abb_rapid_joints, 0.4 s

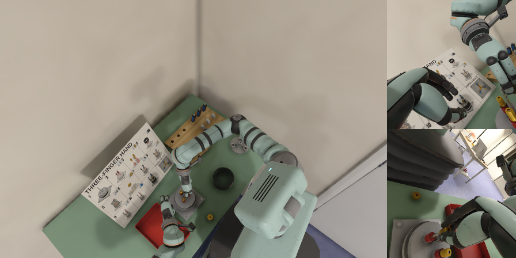R joints 66 43 -64 102 130 -85 -39, 374 -48 932, -1 0 -100, -60 80 0, 4, tips 12 30 104, 20 46 106, 5 47 105. L joints 62 62 -83 136 5 -57 119, 406 50 972, 29 -47 -83, -79 37 -48, 24, tips 13 -21 104, 18 -58 105, 4 -58 105. Torso joints 282. Base. Camera 130 259 2086, 30 -44 -85, -84 -54 -1
T_ROB_R: MoveAbsJ [65.6,43.3,-64.2,101.5,130.3,-85.3,-39.4], vmax, fine, tool0;
T_ROB_R: g_MoveTo 3.6;
T_ROB_R: Set_thumb [11.8,30.5,104.4];
T_ROB_R: Set_index [19.8,46.3,105.9];
T_ROB_R: Set_middle [4.8,47.1,104.8];
T_ROB_L: MoveAbsJ [61.7,62.4,-83.3,136.2,5.2,-56.8,119.1], vmax, fine, tool0;
T_ROB_L: g_MoveTo 24.3;
T_ROB_L: Set_thumb [12.7,-20.8,104.4];
T_ROB_L: Set_index [17.8,-57.7,105.5];
T_ROB_L: Set_middle [3.5,-57.6,105.1];
Set_torso [282.4];
Set_base [0.0,0.0,0.0];

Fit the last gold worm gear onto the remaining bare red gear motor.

T_ROB_R: MoveAbsJ [65.2,43.2,-64.3,101.4,129.6,-85.0,-39.7], vmax, fine, tool0;
T_ROB_R: g_MoveTo 0.0;
T_ROB_R: Set_thumb [14.8,38.5,102.4];
T_ROB_R: Set_index [18.9,40.4,103.9];
T_ROB_R: Set_middle [4.7,44.4,103.5];
T_ROB_L: MoveAbsJ [61.7,62.4,-83.3,136.1,5.2,-56.7,119.1], vmax, fine, tool0;
T_ROB_L: g_MoveTo 24.1;
T_ROB_L: Set_thumb [13.1,-20.7,104.1];
T_ROB_L: Set_index [17.7,-57.5,106.2];
T_ROB_L: Set_middle [3.5,-57.8,105.2];
